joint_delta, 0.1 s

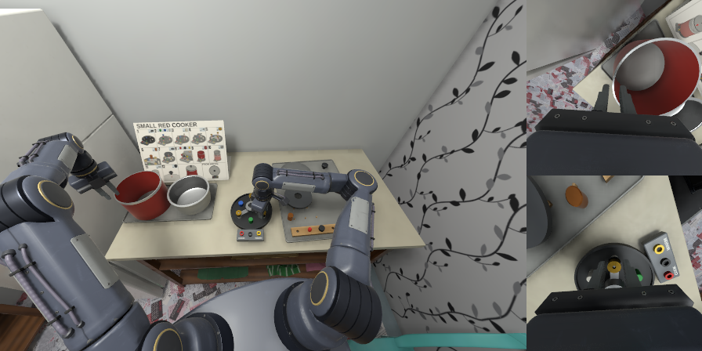R joints 36 76 79 110 -87 95 -159, 427 -115 853, 0 0 -100, -77 64 0, 32. L joints 10 45 -19 51 -6 79 12, 579 438 967, -1 0 -100, 55 -83 0, 18. Torso joints 491. Base. Head -14 47. Camera 51 -19 1504, 66 -17 -74, -25 -97 0

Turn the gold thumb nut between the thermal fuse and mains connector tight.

R500501496499498497467500 L501501500502500497500500 B500500500
